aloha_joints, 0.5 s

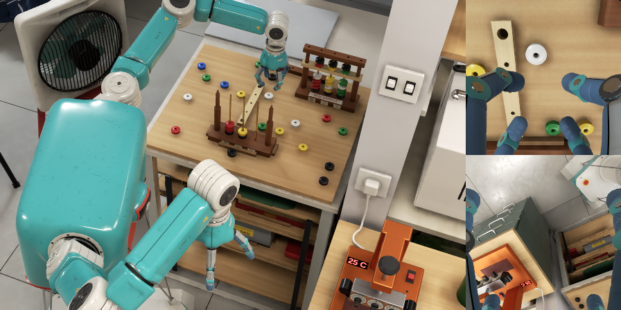R joints 147 78 -95 93 135 -115 -40, 349 -296 1197, 0 0 -100, 0 100 0, 126, tips 0 -73 123, 72 0 123, 0 72 123, -72 0 123. L joints 93 91 -99 80 -71 78 31, 467 561 860, -1 0 -100, 89 46 -1, 47, tips 0 30 123, 30 0 123, 0 -30 123, -31 0 123. Torso joints 313. Base. Camera 402 -1031 2349, -2 65 -76, 100 6 3
[1.627, 1.588, -1.725, 1.393, -1.238, 1.368, 0.543, 0.37, 0.000, 0.030, 0.123, 0.030, 0.000, 0.123, 0.000, -0.030, 0.123, -0.031, 0.000, 0.123, 2.561, 1.367, -1.660, 1.618, 2.354, -2.010, -0.697, 1.00, 0.000, -0.073, 0.123, 0.072, 0.000, 0.123, 0.000, 0.072, 0.123, -0.072, 0.000, 0.123, 0.313, 0.000, 0.000, 0.000]

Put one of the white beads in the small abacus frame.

[1.567, 1.547, -1.729, 1.294, -1.220, 1.320, 0.477, 0.37, 0.000, 0.030, 0.123, 0.031, 0.000, 0.123, 0.000, -0.030, 0.123, -0.031, 0.000, 0.123, 2.561, 1.366, -1.660, 1.618, 2.354, -2.010, -0.697, 1.00, 0.000, -0.073, 0.123, 0.072, 0.000, 0.123, 0.000, 0.072, 0.123, -0.072, 0.000, 0.123, 0.313, 0.000, 0.000, 0.000]
